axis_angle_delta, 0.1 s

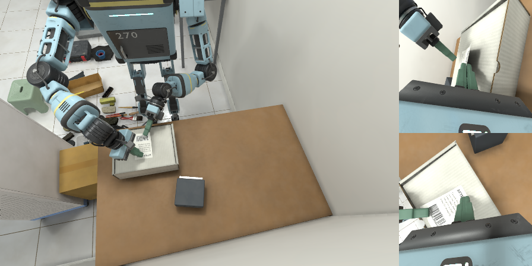R 626 -41 127, 15 43 -89, 95 -31 1, 0. L 527 -13 121, 83 -44 -34, -38 0 -92, 0. Base. Camera 918 138 901, -42 10 -90, 15 99 4

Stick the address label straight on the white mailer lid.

right position: -0.2 1.6 -1.7
left position: -0.3 0.0 -0.9; gripper: 0.0
base: 0.0 0.0 0.0
